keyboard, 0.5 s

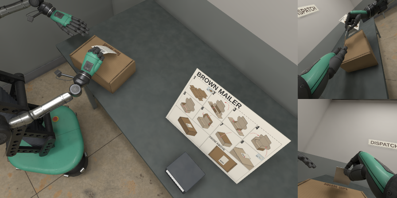R -226 788 696, 22 38 90, 40 -87 27, 0, tips 15 44 123, 17 54 124, 6 45 63, -10 43 56, -22 41 51. L -391 856 858, 24 97 -9, -91 25 34, 30, tips 55 -104 74, 27 -143 97, 4 -154 102, -18 -145 97, -40 -123 85. Base. Camera 1794, 2 87 49, 100 -2 0

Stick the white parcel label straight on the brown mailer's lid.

R> f19 k1
